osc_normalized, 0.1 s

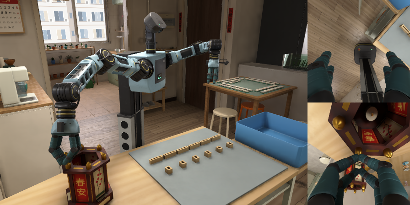R 97 -862 214, 14 -36 -92, 93 36 0, 0, tips 18 -5 130, 19 6 130, -19 6 131, -19 -6 131. L 430 134 290, 0 0 -100, 0 -100 0, 112, tips 19 66 131, 19 -66 131, -19 -66 131, -19 66 131. Base. Camera 606 -1351 620, -35 88 -32, 93 37 -1

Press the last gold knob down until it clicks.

[-0.001, 0.003, -0.002, 0.000, 0.000, 0.000, 1.00, 0.000, 0.000, 0.000, 0.000, 0.000, 0.000, 0.000, 0.000, 0.000, 0.000, 0.000, 0.000, 0.000, 0.003, 0.000, 0.000, 0.000, 0.000, -1.00, 0.000, 0.000, 0.000, 0.000, 0.000, 0.000, 0.000, 0.000, 0.000, 0.000, 0.000, 0.000, 0.000, 0.000, 0.000]
